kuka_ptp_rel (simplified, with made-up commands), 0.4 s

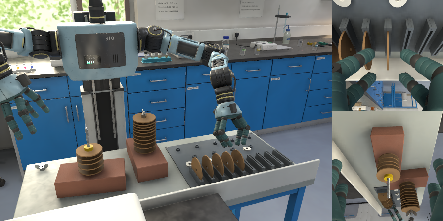R joints 119 56 -116 91 -57 73 38, 522 -231 224, 7 37 -93, -99 17 0, 112, tips 19 -66 131, 19 66 131, -19 66 131, -19 -66 131. L joints 55 65 -60 95 60 -61 -59, 595 361 92, 53 0 -85, 0 100 0, 31, tips 18 24 131, 19 -24 131, -19 -24 131, -19 24 131. Torso joints 679. Base. Camera 1255 -88 534, -87 28 -39, 31 95 0

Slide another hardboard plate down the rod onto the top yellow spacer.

L: PTP_REL {A1 -0.68, A2 -2.44, A3 -0.62, A4 -3.68, A5 -1.01, A6 1.85, A7 -1.01}
L: GRIP(16.3)
L: SET_thumb({thumb_x 0.0, thumb_y -5.4, thumb_z 0.0})
L: SET_index({index_x 0.0, index_y 4.8, index_z 0.0})
L: SET_middle({middle_x 0.0, middle_y 4.8, middle_z 0.0})
L: SET_ring({ring_x 0.0, ring_y -4.9, ring_z 0.0})
